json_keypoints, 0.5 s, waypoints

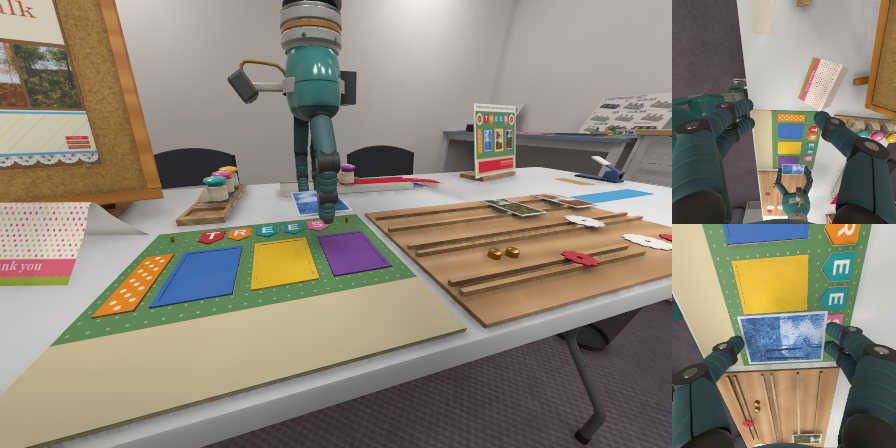R 456 -68 845, -1 0 -100, 100 1 -1, 89, tips 0 -54 146, 12 52 147, -12 53 147. L 399 295 1044, 0 0 -100, 100 0 0, 67, tips 0 43 146, 12 -41 146, -12 -41 146. Base. Head -14 24. Camera 183 -23 926, 88 -23 -41, -25 -97 0
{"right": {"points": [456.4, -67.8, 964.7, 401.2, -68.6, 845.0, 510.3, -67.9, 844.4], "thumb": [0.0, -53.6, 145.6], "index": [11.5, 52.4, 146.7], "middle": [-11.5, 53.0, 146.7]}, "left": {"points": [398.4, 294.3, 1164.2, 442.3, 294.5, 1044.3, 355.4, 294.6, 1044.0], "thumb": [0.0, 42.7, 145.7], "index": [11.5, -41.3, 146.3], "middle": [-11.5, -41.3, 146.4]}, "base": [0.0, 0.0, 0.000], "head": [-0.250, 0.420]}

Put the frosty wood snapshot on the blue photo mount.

{"right": {"points": [440.8, 60.6, 941.6, 393.3, 60.6, 821.7, 487.9, 61.3, 821.5], "thumb": [0.0, -50.8, 145.7], "index": [11.5, 50.1, 146.9], "middle": [-11.5, 51.9, 146.9]}, "left": {"points": [398.1, 294.3, 1164.6, 442.5, 294.4, 1044.9, 355.0, 294.6, 1044.4], "thumb": [0.0, 43.1, 145.6], "index": [11.5, -41.7, 146.3], "middle": [-11.5, -41.6, 146.4]}, "base": [0.1, 0.0, 0.000]}
